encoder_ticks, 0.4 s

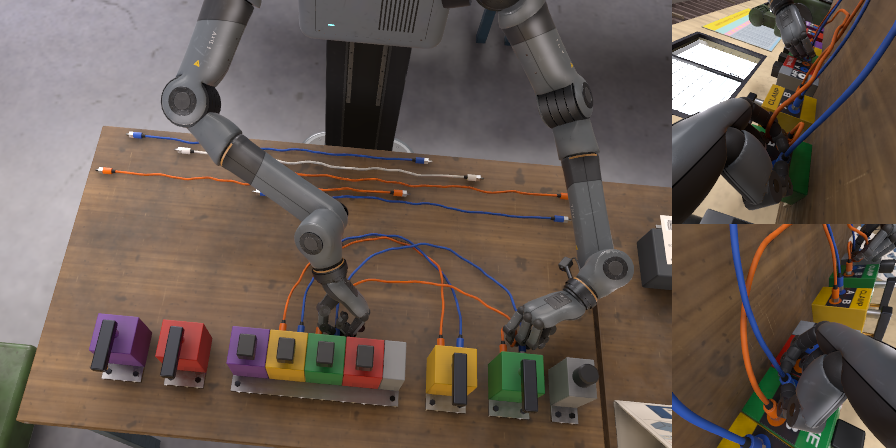R joints 49 32 -69 87 24 -44 -22, 669 -10 40, 68 -27 -68, 15 96 -24, 0, tips 13 36 107, 25 56 109, 6 45 63, -14 42 56. L joints 18 41 -10 52 -53 56 47, 655 347 43, 67 -22 -71, -21 86 -47, 0, tips 14 -34 108, 25 -55 111, 6 -45 63, -14 -43 56. Torso joints 709. Base. Camera 992 -3 1234, -43 -2 -90, -10 99 2
2607,2417,1268,3042,2318,1552,1796,0,13,36,107,25,56,109,6,45,63,-14,42,56,2255,2513,1930,2644,1441,2691,2577,0,14,-34,108,25,-55,111,6,-45,63,-14,-43,56,709,0,0,2048

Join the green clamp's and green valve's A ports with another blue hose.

2604,2419,1267,3048,2317,1551,1797,0,27,65,86,24,26,80,6,45,64,-14,43,56,2277,2508,1923,2618,1442,2694,2571,0,24,-67,85,23,-26,82,6,-45,64,-13,-42,56,710,0,0,2049
